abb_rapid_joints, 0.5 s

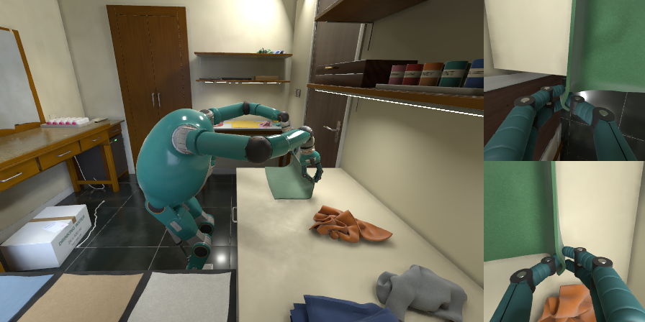R joints 103 65 -70 90 -98 74 -131, 641 -202 904, 34 8 -94, 94 0 34, 0, tips 0 -11 147, 12 5 147, -12 5 147. L joints 113 65 -84 89 -93 67 -130, 644 196 902, 34 -8 -94, -94 1 -34, 0, tips 0 6 147, 12 -7 148, -12 -4 147. Torso joints 398. Base. Camera 262 -1129 1347, 4 93 -36, 100 -3 1
T_ROB_R: MoveAbsJ [103.3,64.6,-69.7,89.7,-98.4,74.2,-130.9], vmax, fine, tool0;
T_ROB_R: g_MoveTo 0.0;
T_ROB_R: Set_thumb [0.0,-10.8,146.8];
T_ROB_R: Set_index [11.5,4.6,146.7];
T_ROB_R: Set_middle [-11.5,4.8,147.4];
T_ROB_L: MoveAbsJ [112.5,65.1,-83.9,89.2,-92.7,67.0,-129.9], vmax, fine, tool0;
T_ROB_L: g_MoveTo 0.0;
T_ROB_L: Set_thumb [0.0,6.4,146.6];
T_ROB_L: Set_index [11.5,-7.3,147.6];
T_ROB_L: Set_middle [-11.5,-4.5,147.1];
Set_torso [398.2];
Set_base [0.0,0.0,0.0];

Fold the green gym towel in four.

T_ROB_R: MoveAbsJ [101.6,70.3,-69.2,102.3,-102.1,72.8,-123.2], vmax, fine, tool0;
T_ROB_R: Set_thumb [0.0,21.6,126.1];
T_ROB_R: Set_index [11.5,-19.1,133.8];
T_ROB_R: Set_middle [-11.5,-19.5,133.2];
T_ROB_L: MoveAbsJ [112.4,70.6,-84.2,101.9,-98.0,65.5,-121.2], vmax, fine, tool0;
T_ROB_L: Set_thumb [0.0,-9.8,137.9];
T_ROB_L: Set_index [11.5,6.5,141.5];
T_ROB_L: Set_middle [-11.5,7.8,141.2];
Set_torso [396.8];
Set_base [-0.1,0.0,0.0];
